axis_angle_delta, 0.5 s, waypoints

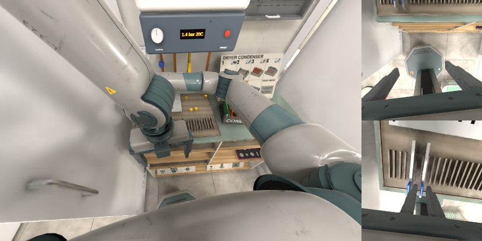R 530 37 83, -14 2 -99, -14 -99 0, 24. L 280 -2 233, 0 0 -100, 0 -100 0, 128. Camera 128 -17 633, 59 -13 -80, -22 -97 0

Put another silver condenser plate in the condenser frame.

right position: 0.0 0.0 -0.1; rotation: -0.27 -0.94 -0.19 0.1; gripper: 0.0
left position: 0.0 0.0 0.0; rotation: -0.12 -0.17 0.98 0.1
